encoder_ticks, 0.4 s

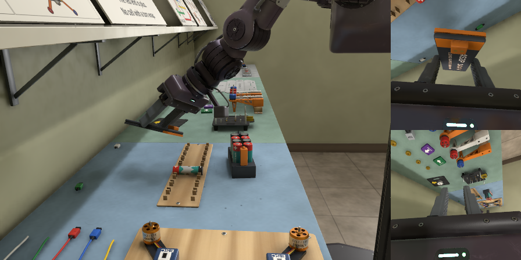R joints 95 68 -86 88 -79 37 31, 510 -271 256, 5 64 -77, -100 5 -2, 26. L joints 9 117 -59 115 9 -14 -99, 442 548 132, 73 18 -66, 13 91 39, 54. Torso joints 779. Base. Camera 22 1155 333, 44 -85 -29, -89 -45 -4
3134,2817,1064,3054,1155,2474,2396,26,2146,3381,1373,3354,2149,1893,926,54,779,0,0,2048

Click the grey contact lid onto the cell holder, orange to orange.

3134,2816,1064,3053,1154,2474,2396,26,2062,3444,1315,3249,2228,2473,725,44,779,0,0,2048
